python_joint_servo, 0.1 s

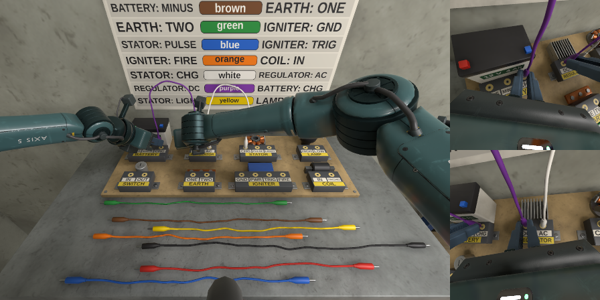R joints 95 -3 -116 68 -125 52 84, 627 85 68, 70 13 -70, 18 -98 0, 10. L joints 95 47 -114 88 -102 26 22, 630 207 66, 62 -35 -70, -50 -87 0, 10. Torso joints 351. Base. Head 0 40. Camera 113 0 468, 77 0 -64, 0 -100 0
right.servo_j([1.650, -0.058, -2.018, 1.193, -2.182, 0.906, 1.463])
right.gripper.move(0.010)
left.servo_j([1.655, 0.828, -1.994, 1.544, -1.779, 0.445, 0.377])
left.gripper.move(0.010)
torso.move(0.351)
base.move(0.000, 0.000, 0.000)
head.move(-0.001, 0.701)

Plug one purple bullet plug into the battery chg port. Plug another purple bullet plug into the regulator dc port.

right.servo_j([1.633, -0.065, -2.023, 1.176, -2.186, 0.898, 1.461])
right.gripper.move(0.000)
left.servo_j([1.643, 0.817, -1.997, 1.531, -1.781, 0.446, 0.376])
left.gripper.move(0.000)
